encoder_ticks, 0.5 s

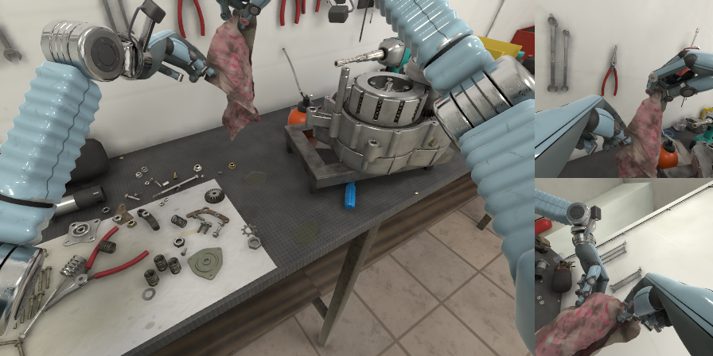R joints 76 55 -27 61 109 -60 -60, 713 -164 1233, 49 16 -86, 37 85 38, 0, tips 17 83 125, 18 95 128, 6 70 80, -10 65 58, -22 62 51. L joints 67 18 -17 80 43 -61 56, 698 -94 1153, -4 -76 -65, -99 12 -7, 0, tips 18 -82 125, 18 -97 128, 6 -74 100, -11 -75 99, -21 -61 53. Torso joints 391. Head -19 41. Camera 126 -27 1357, 71 -24 -66, -32 -95 0
2916,2673,1739,2743,3283,1371,1368,0,17,83,125,18,95,128,6,70,80,-10,65,58,-22,62,51,2812,2256,1852,2956,2537,1356,2681,0,18,-82,125,18,-97,128,6,-74,100,-11,-75,99,-21,-61,53,391,1836,2518

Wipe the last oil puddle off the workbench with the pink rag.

2871,2757,1668,2888,3133,1561,1690,0,18,102,117,23,70,118,8,69,77,-10,65,58,-21,62,51,2868,2266,1802,2952,2454,1362,2642,0,19,-102,116,22,-73,119,5,-83,109,-12,-88,109,-21,-61,53,392,1836,2518
